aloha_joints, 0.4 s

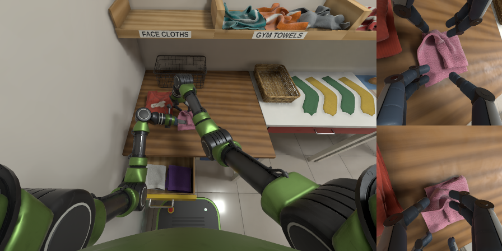R joints -23 42 61 18 -87 120, 674 25 839, 4 -30 -95, -14 -95 29, 37, tips 0 -28 146, 12 27 146, -12 26 147. L joints -1 8 99 68 -90 76, 575 47 835, 39 -49 -78, -32 -87 38, 37, tips 0 27 145, 12 -26 146, -12 -26 146. Torso joints 547. Base. Head 0 57. Camera 104 1 1540, 54 0 -84, 0 -100 0
[-0.010, 0.138, 1.720, 1.192, -1.573, 1.324, 0.29, 0.000, 0.027, 0.145, 0.012, -0.026, 0.146, -0.012, -0.026, 0.146, -0.403, 0.734, 1.056, 0.309, -1.511, 2.100, 0.29, 0.000, -0.028, 0.146, 0.012, 0.027, 0.146, -0.012, 0.026, 0.147, 0.547, 0.000, 0.000, 0.000, 0.000, 0.999]

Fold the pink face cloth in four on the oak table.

[0.023, 0.139, 1.809, 1.205, -1.635, 1.398, 0.29, 0.000, 0.028, 0.145, 0.012, -0.027, 0.146, -0.012, -0.027, 0.146, -0.415, 0.759, 1.096, 0.305, -1.571, 2.131, 0.29, 0.000, -0.028, 0.146, 0.012, 0.026, 0.146, -0.012, 0.026, 0.147, 0.547, 0.000, 0.000, 0.000, 0.000, 0.998]
